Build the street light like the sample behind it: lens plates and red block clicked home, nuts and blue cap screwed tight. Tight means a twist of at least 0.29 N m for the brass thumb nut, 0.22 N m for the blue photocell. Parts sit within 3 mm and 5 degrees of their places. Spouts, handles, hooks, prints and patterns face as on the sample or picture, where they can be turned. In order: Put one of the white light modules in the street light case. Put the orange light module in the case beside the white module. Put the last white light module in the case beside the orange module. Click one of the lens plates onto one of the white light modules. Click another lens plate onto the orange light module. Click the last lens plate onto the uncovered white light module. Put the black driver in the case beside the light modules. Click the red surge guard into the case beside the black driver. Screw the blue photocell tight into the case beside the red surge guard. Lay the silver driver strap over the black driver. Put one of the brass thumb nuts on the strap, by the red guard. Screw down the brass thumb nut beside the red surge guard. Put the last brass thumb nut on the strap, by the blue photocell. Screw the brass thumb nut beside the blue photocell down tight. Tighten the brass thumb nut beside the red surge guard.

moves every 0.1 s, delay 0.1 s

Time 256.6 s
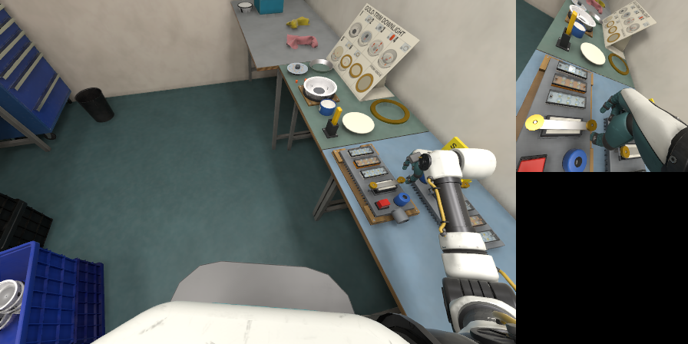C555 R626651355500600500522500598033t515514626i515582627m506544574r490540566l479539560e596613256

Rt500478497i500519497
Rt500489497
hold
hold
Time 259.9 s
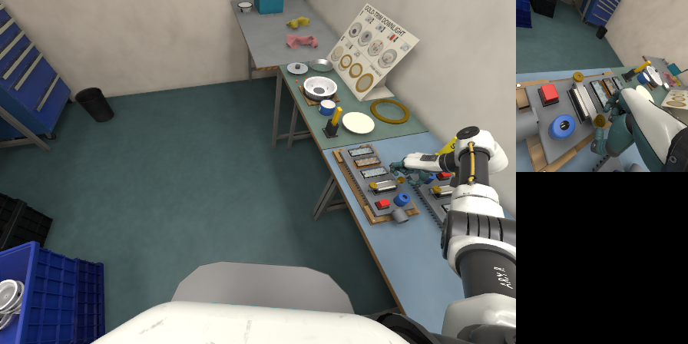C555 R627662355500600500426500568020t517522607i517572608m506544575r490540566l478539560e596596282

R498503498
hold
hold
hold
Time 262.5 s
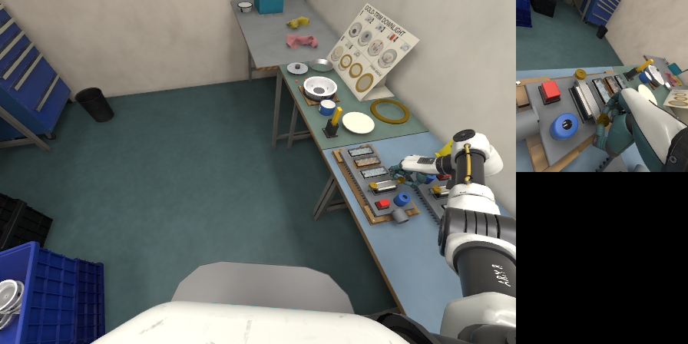C555 R626664355500600500426500568009t517530606i518563607m506544568r490540561l479539555e595596282

R498497498500501500500t502510495m500500497r500501497l500500498
R498497498500503500500
R498498498500506500500m500500497l500501498
R498497498500508500500
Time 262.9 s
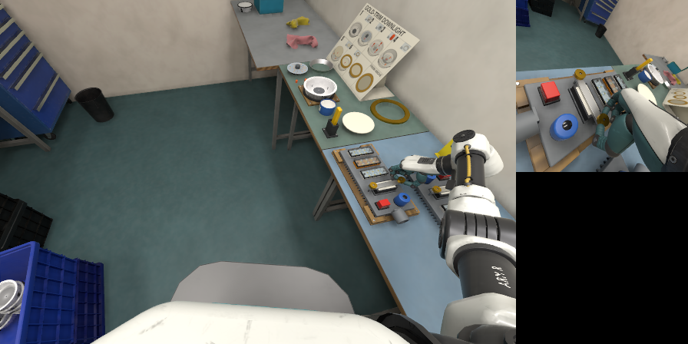C555 R626664354500600500428500569008t517530606i518563608m506544565r491540558l479539553e596597281

R498497498500509500500m500501498r499501499
R498498498500509500500
R498498498500510500500r499501499l500501499
R498497499501512500500
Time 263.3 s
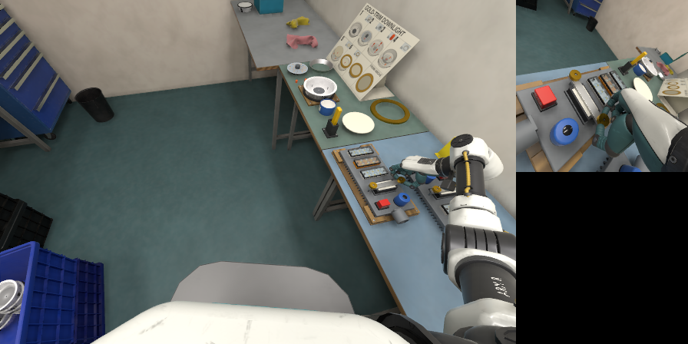C555 R626664354500600500437500577009t518530606i518563608m506545563r490541557l479540551e596601276

R498497499501513499500
R498497499500514499500r500502499l500501500
R498498499500514500500
R498498499500515500500
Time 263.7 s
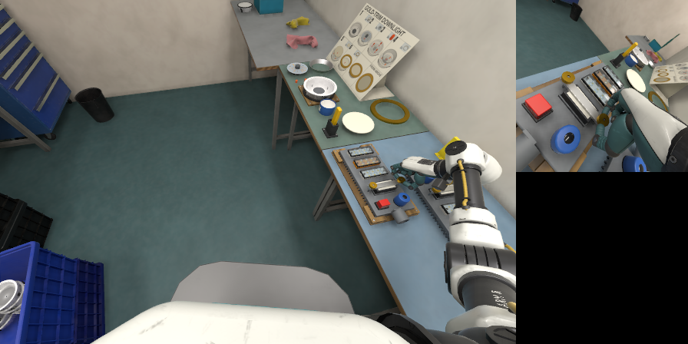C555 R626663355500600500451500587009t517530606i518563608m506545562r490543556l478542551e597605269

R498497499501516500500
R498497499500517500500
R498498499500518500500
R498498499500518499500
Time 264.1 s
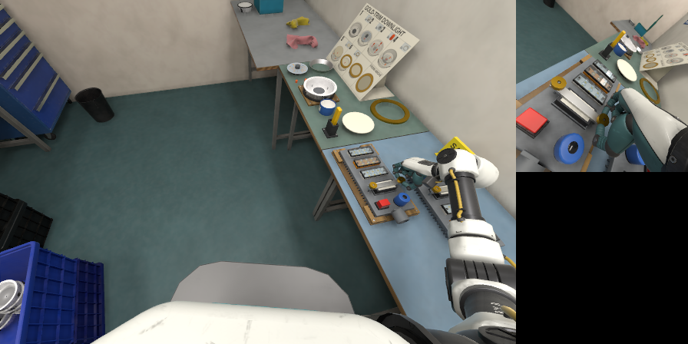C555 R626664354499600500474500596009t517530606i518563608m506545562r490543556l478542551e597609262

R498497499501518499500
R498497499500519500500
R499498499500520500500
R499498499500521500500
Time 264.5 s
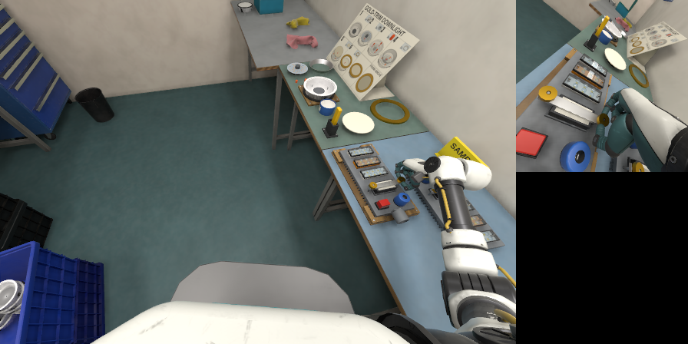C555 R626663354500600500495500600009t517530606i518563608m506545562r490543556l478542551e596612258

R498498499500522499500
R498498499500522499500
R499498499500522499500
R499498499500522500500
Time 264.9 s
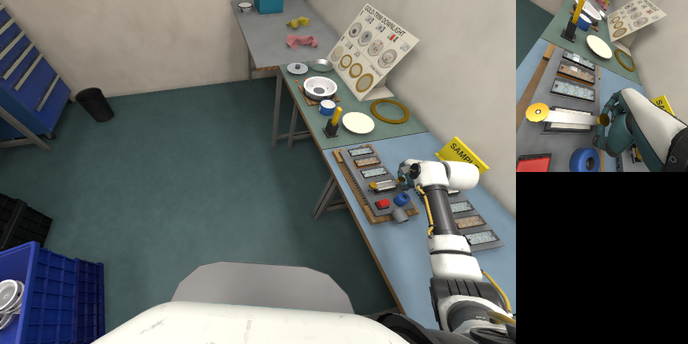C555 R626664354500600500526500596009t517530606i518563608m506545562r490543556l478542551e591616256

R499498499500522500500
R500498499500522500500
R500498498500519499500
R500498498500514499500
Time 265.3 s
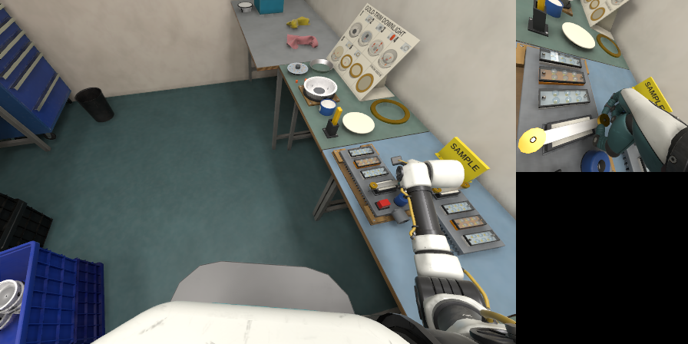C555 R626664354500600500552500585009t517530606i518563608m506545562r490543556l478542551e586619258

R500498498500510499500
R500498498500508500500
R500498498500508500500
R500498498499507500500
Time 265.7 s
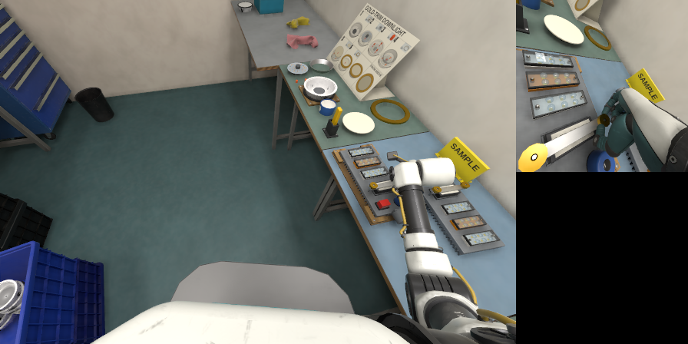C555 R626664354500600501561500579009t517530606i518563608m506545562r490543556l478542551e584620258

R500498498499507500500
R500498498500507500500
R500498498500508500500
R500498498500508500500
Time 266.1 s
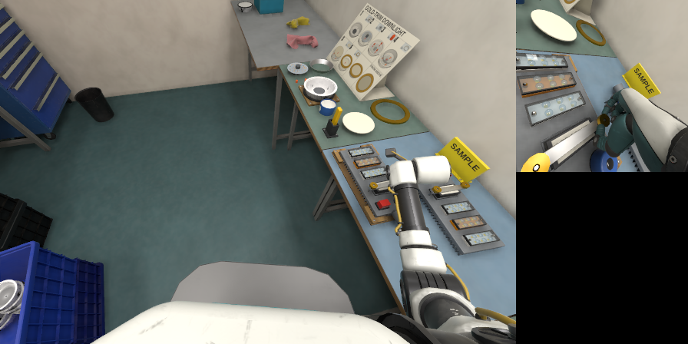C555 R626664354500600500568500573009t517530606i518563608m506545562r490543556l478542551e582621260

R500498498500508500500
R500498497500507500500t503510496
R500498497499507500500
R499498499500499500500
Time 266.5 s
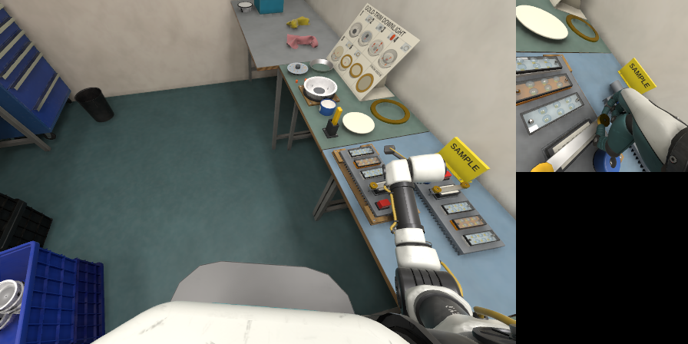C555 R626663354500600501575500566009t516530606i518563608m506545562r490543556l478542551e581621261

hold
hold
hold
hold
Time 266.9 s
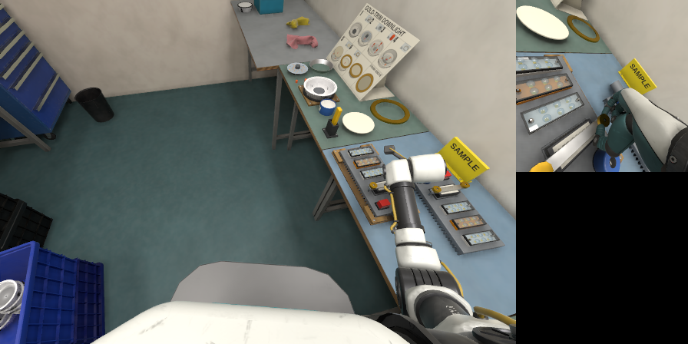C555 R626663355500600501574500567009t517530607i518563608m506545562r490543556l478542551e581621262

R499498499500505500500
R499498499500510500500
R499498499500516500500
R499498499500520500500
R499498499500522500500
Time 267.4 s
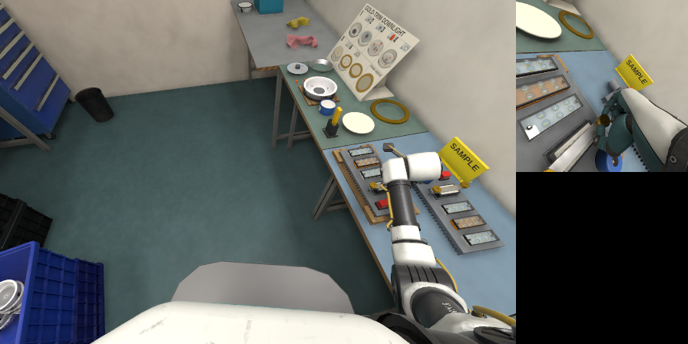C555 R626664355500600501583500556009t516530606i518563608m506545562r490543556l478542551e577621265

R499498498500521499500t505510496i502488494
R499498498500517499500
R499498498500512500500
R499498497500508500500
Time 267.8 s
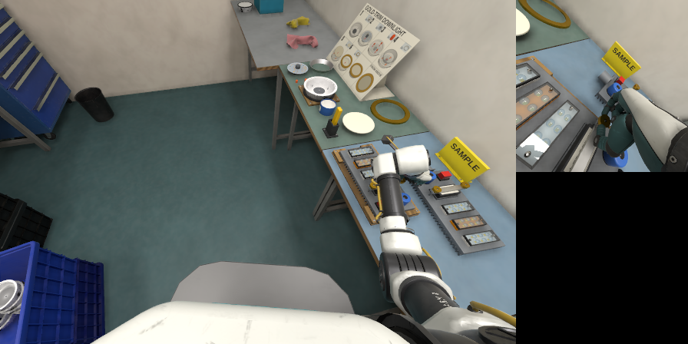C555 R626664355500600501594499535008t516530607i518562608m506545562r490543556l478542551e574621269

R499498497500507500500
R499498499500498500500
hold
hold
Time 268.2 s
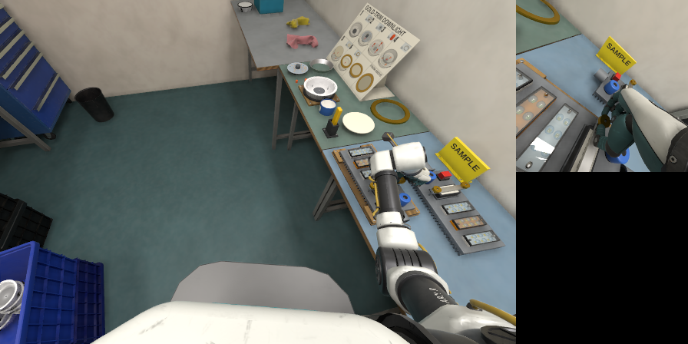C555 R626664355500600501596500529008t516530607i518562607m506545562r490543556l478542551e573620271

hold
hold
R499498499500503500500t505515493i503485492
R499498498500507500500t505516492i503484491
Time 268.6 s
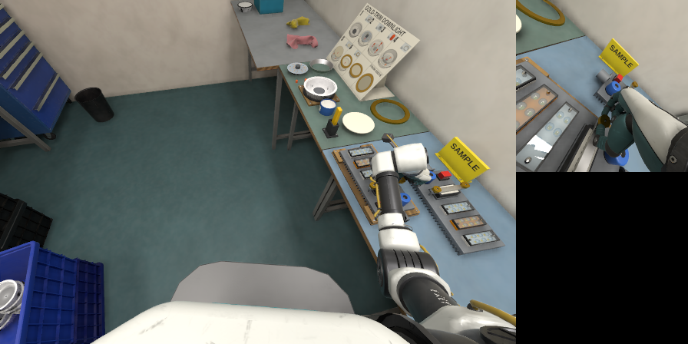C555 R626664355500600501595500532008t517530607i518562607m506545562r490543556l478542551e574620271

R499498498500511499500
R499497499501513499500
R499497501501513500500i498485490
R499497501500514500500
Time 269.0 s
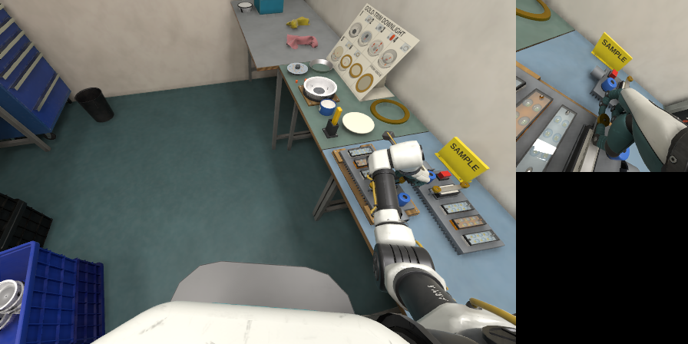C555 R626664355501600501598499518006t517531606i525560607m506545562r490543556l478542551e572620274

R500497500500514500500
R500497498500515500500t507515492i502485492
R499497497500515500500
R499497497500515500500
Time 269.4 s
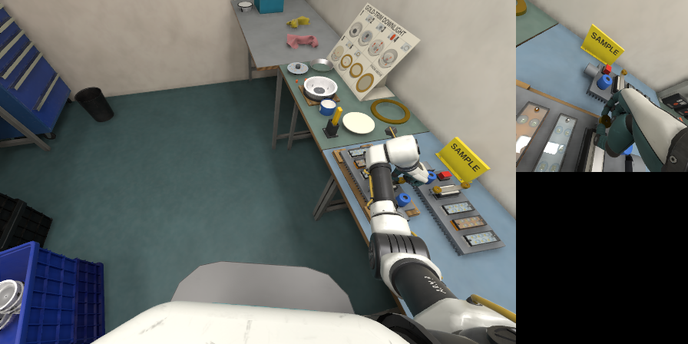C555 R626664355500600501600500500007t516531607i518561607m506545562r490543556l478542551e570617278

R499498497500514500500
R499498497500514500500
R499497497500512500500
R499497497500509499500
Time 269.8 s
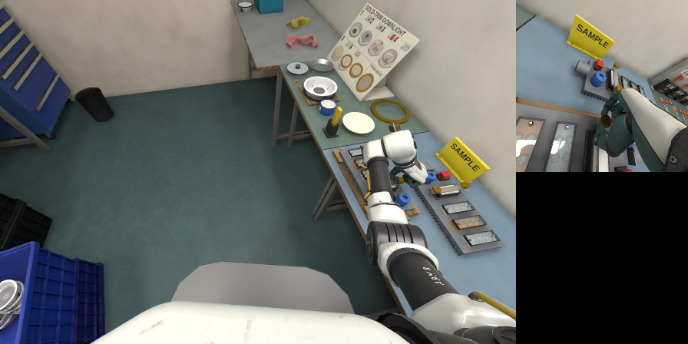C555 R627664355500600501599500483007t517531606i519561607m506545562r490543556l478542551e569614283

R499498497500506499500
R499498497500506500500
R499497497500506500500
R499497497500506500500
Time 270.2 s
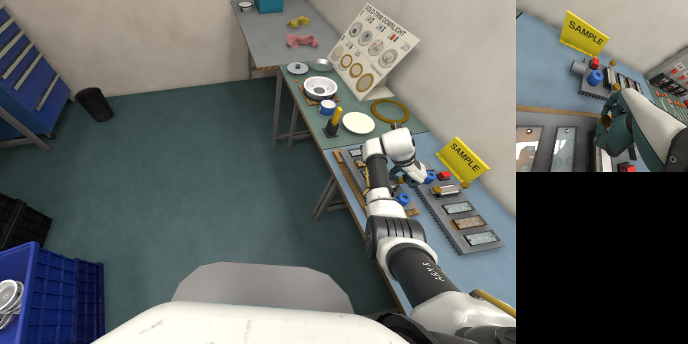C555 R627664355501600501597500476007t517531606i519561607m506545562r490543556l478542551e568612286

R499498496500505500500
R498497496500505500500t501511494
R497497496500505500500t501511495
R497497496500506500500
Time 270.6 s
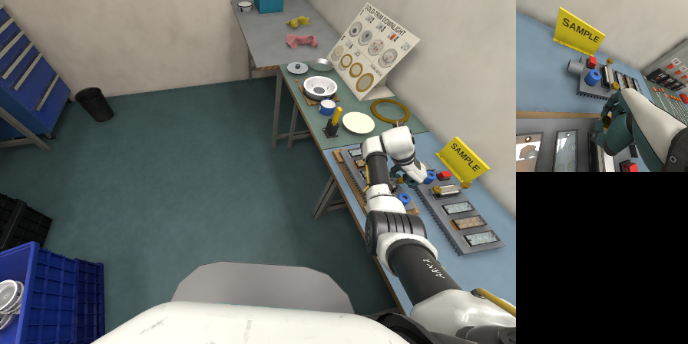C555 R627664355501600501595499470002t522534605i519559607m506545562r490543556l478542551e568611287

R498497496500506500500
R498497495500506500500t501511494
R497497495500508500500
R497497495500511500500
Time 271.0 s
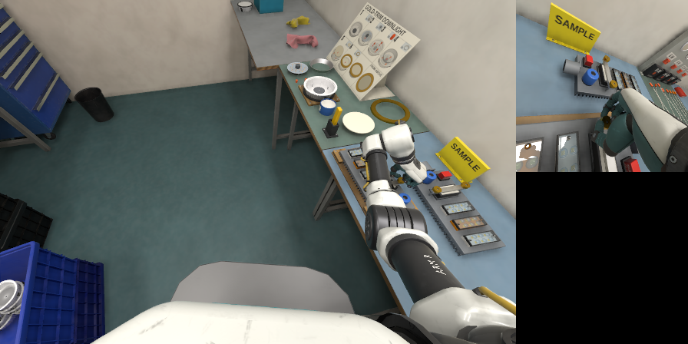C555 R627664355501600501593500463002t521534605i519558607m506545562r490543556l478542551e568609289

R497497495500512500500
R497497495500511500500
R497497495500508500500
Rt500516492i503484491
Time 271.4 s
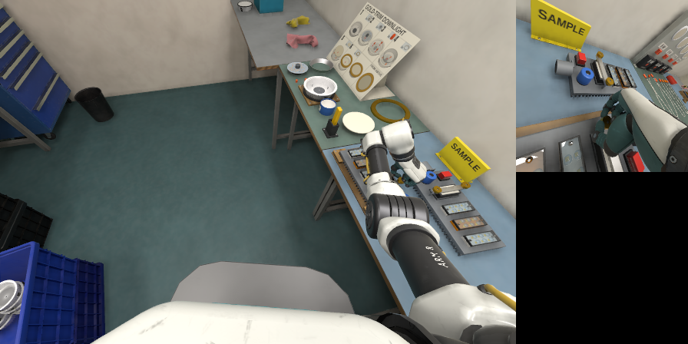C555 R627664355501600501587500450002t520534605i519558607m506545562r490543556l478542551e567604294

hold
Ri503484491
Rt500517491
R498497497500500500500i503484490
hold
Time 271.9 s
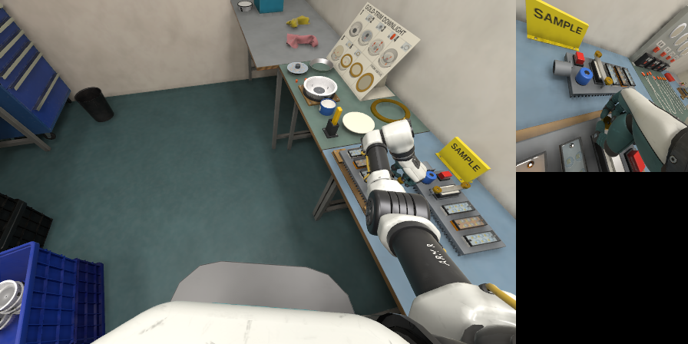C555 R627664355501600501586500449001t520535605i519556607m506545562r490543556l478542551e567603295

hold
hold
R499497498
hold
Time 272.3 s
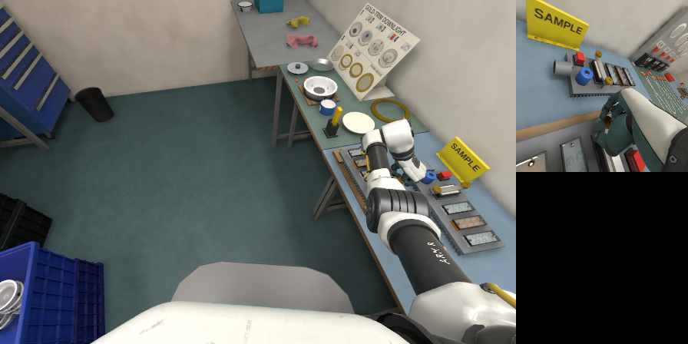C555 R627664355501600501586500449000t519536605i520555607m506545562r490543556l478542551e568602296

Rt501517491i503485490
hold
R498497497
Rt499513492i503486490
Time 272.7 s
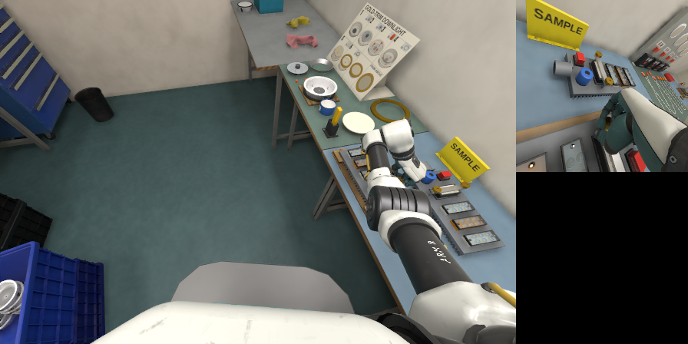C555 R627664356501600501586500448000t521541604i519552607m506545562r490543556l478542551e568601297

hold
Rt499513493i503486491
Rt498505497i501494495m500500503r500498502l501499502
Rt497492501i499510500m500498507r500499504l501499503
Rt496482502i497519501m500499507r500498509l501498505
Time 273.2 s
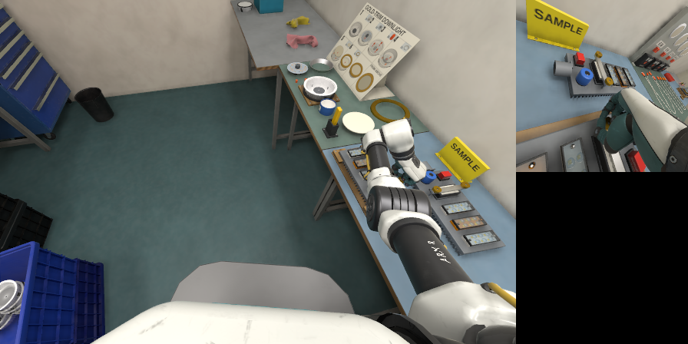C555 R627664356501600501586500448000t521541605i519553607m506545564r490542557l478541552e568601297

Rt496482502i497520500m500500508r500499505
Rt496483502i498516500
Rt499493500i500504500m500500504r500500502l500500502
Rt500499500i500499500
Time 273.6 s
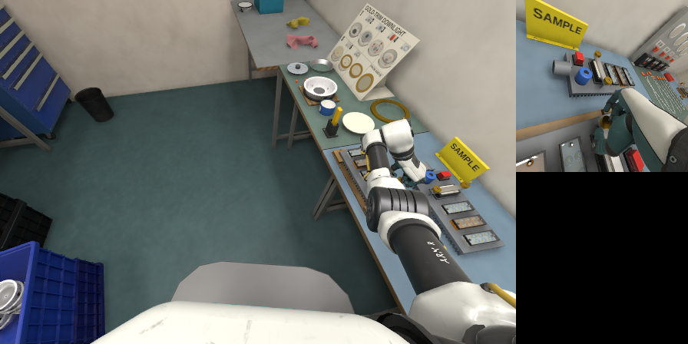C555 R627663356501600501586500449023t516521607i516574607m506544573r490541563l479540556e568602297

Rr500500502l500500502
Rr500500502l500500502
Rt500501500i500499500
Rr500499501
hold
Rl501499501
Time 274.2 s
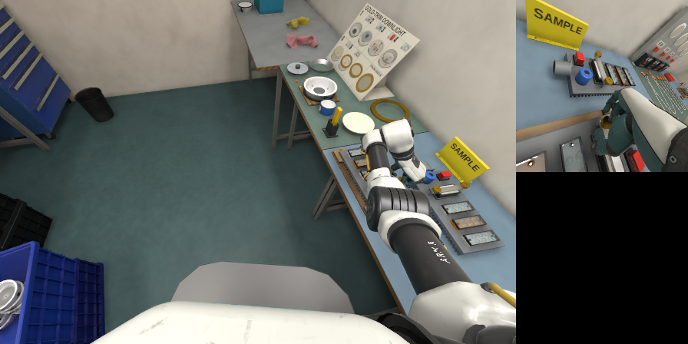C555 R627663356501600501586500449020t517522607i517572608m506543574r490540566l478540559e568601297

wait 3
R498498497500489500500
R498498495500478500500
R498499493499469500500
R499497496500465500500
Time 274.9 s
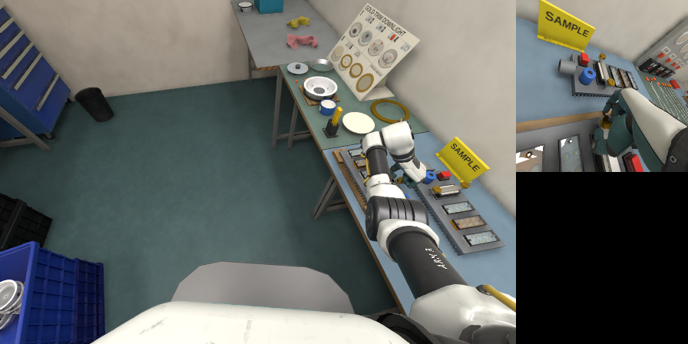C555 R627664355500600501592500460020t517522607i517572608m506543574r490540566l479539560e568607291

R499498498500462500500
R499498499500460499500
R499499500500458499500
R499498499500457500500
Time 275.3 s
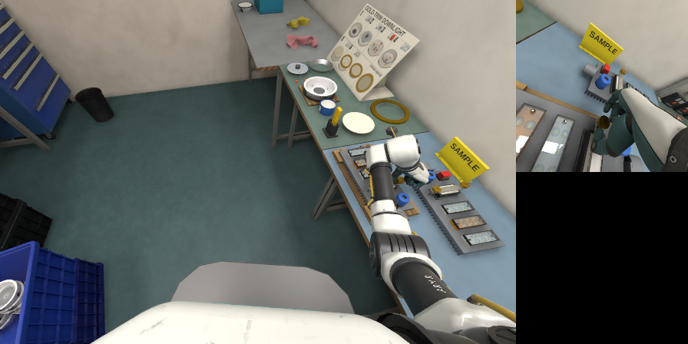C555 R627664355500600500600500509020t517522607i517572608m506543574r490540566l479539560e571618277

R499498499500456500500
R499498499500456500500
R499498499500455500500
R499498499500456500500
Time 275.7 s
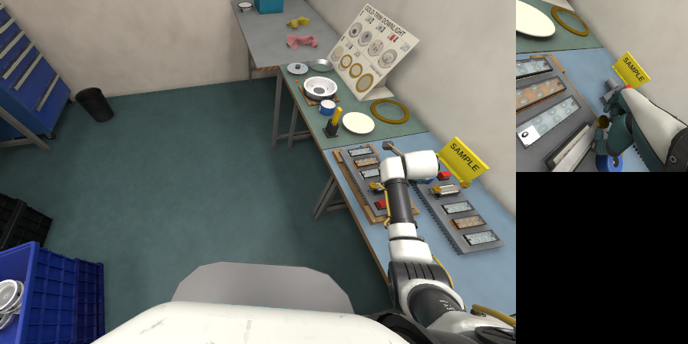C555 R627664355501600500573500568020t517522607i517572608m506543574r490540566l479539560e582621261

R499498499500457500500
R500498500500459500500
R500498500500461501500
R500498500500464501500
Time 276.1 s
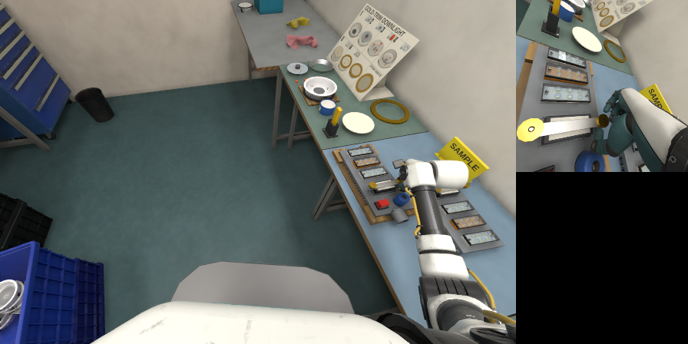C555 R627664355501600500531500595020t517522607i517572608m506543574r490540566l479539560e590617257

R499498499500466501500
R499498499500469500500
R499497499500475500500
R499498499500482500500
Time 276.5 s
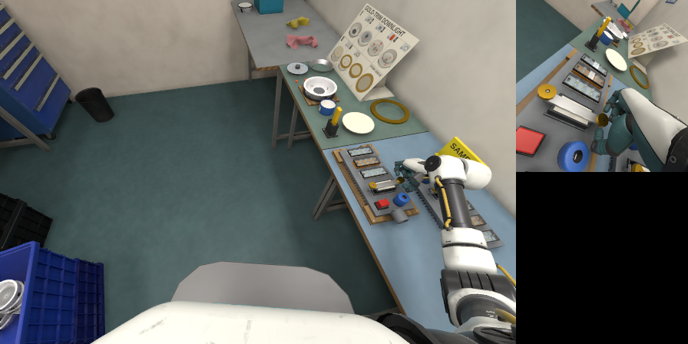C555 R627664355500600500485500599020t517522607i517572608m506543574r490540566l479539560e596611260

R499498499500489500500
R499498499500494500500
hold
hold
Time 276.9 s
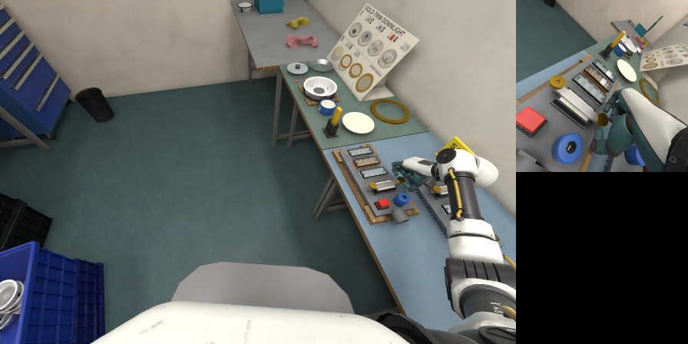C555 R626663355500600500467500594020t517522607i517572608m506543574r490540566l479539560e597608263

hold
hold
hold
R499499500
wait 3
